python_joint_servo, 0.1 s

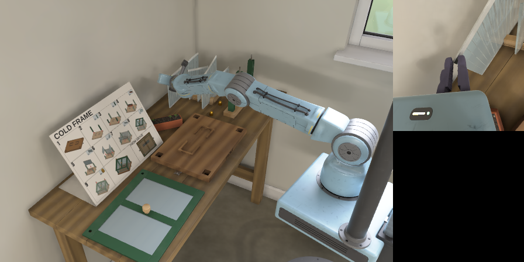R joints -7 78 -22 41 -97 19 -38, 935 -66 171, 87 -38 -32, -49 -78 -39, 10. Torso joints 585. Base. Camera -173 988 1018, 53 -59 -60, -75 -66 -1
arm.servo_j([-0.130, 1.368, -0.387, 0.717, -1.689, 0.324, -0.664])
arm.gripper.move(0.010)
torso.move(0.585)
base.move(0.000, 0.000, 0.000)

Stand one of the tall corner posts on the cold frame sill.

arm.servo_j([-0.126, 1.375, -0.386, 0.702, -1.689, 0.318, -0.665])
arm.gripper.move(0.000)
